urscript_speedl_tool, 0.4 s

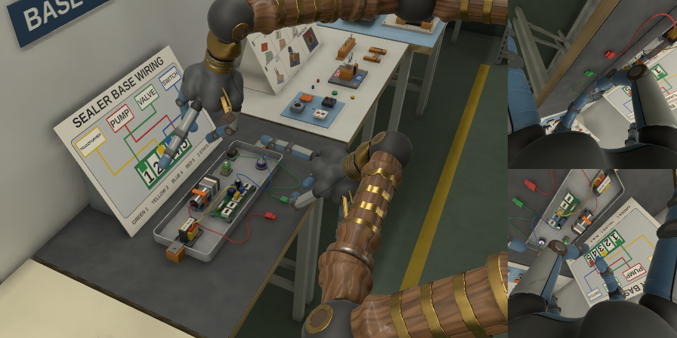R -118 649 903, -26 96 14, -85 -29 44, 23, tips 0 -22 179, 146 0 158, 0 21 179, -146 0 157. L 99 819 891, -57 72 39, -55 1 -83, 27, tips 0 24 162, 146 0 157, 0 -23 163, -146 0 157. Base. Camera 873, -1 64 77, 100 1 0

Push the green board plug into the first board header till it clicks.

speedl(in_tool([0.033, 0.045, -0.033, -0.17, 0.00, -0.02]), a=5) # right
rq_move(225) # right
set_thumb([0.000, 0.000, 0.000]) # right
set_index([0.000, 0.000, 0.000]) # right
set_middle([0.000, 0.000, 0.000]) # right
set_ring([0.000, 0.000, 0.000]) # right
speedl(in_tool([-0.023, -0.012, 0.119, -0.15, 0.14, -0.14]), a=5) # left
rq_move(219) # left
set_thumb([0.000, 0.000, 0.000]) # left
set_index([0.000, 0.000, 0.000]) # left
set_middle([0.000, 0.000, 0.000]) # left
set_ring([0.000, 0.000, 0.000]) # left
set_base([0.000, 0.000, 0.000])
